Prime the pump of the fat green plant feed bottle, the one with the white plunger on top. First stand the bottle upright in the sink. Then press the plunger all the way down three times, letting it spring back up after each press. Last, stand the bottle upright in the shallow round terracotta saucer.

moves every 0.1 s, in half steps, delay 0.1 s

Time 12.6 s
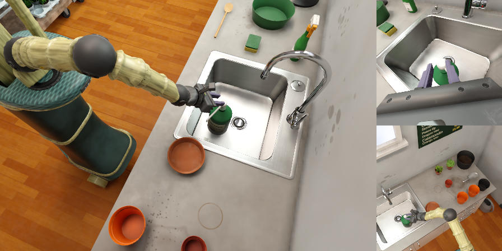C562 R534698384574560529535501407019e443602351

R477492497498534502500e510452612
R478494501498532502500e509464618
R482498499499526504500e507478618
R488496500500518502500e503486601
R492498501500512502500e502496568
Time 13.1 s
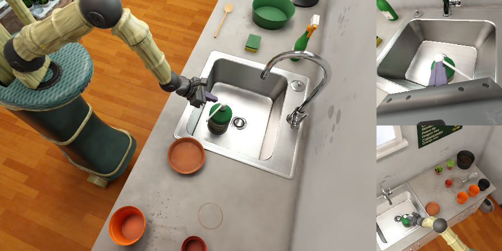C562 R529696383578563507509500400000e446590381

R496500501e502500540
R498500500
R496500503
hold
R500500500
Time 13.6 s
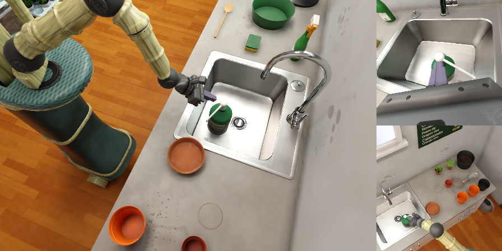C562 R527696384578563504505500400000e446589391

R503502495
hold
R506500499
R518500501e506512515
R533504503e510520529
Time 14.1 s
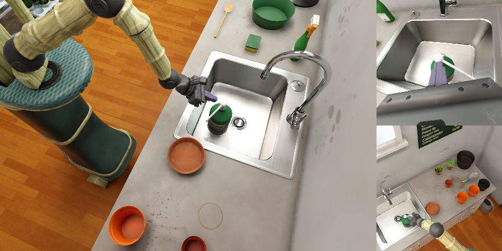C562 R529696383578563504505500400000e446590390

R546508507e517532532
R546514507e518536528
R529526504e518538524
R512534500e516536514
R504536499e515534508
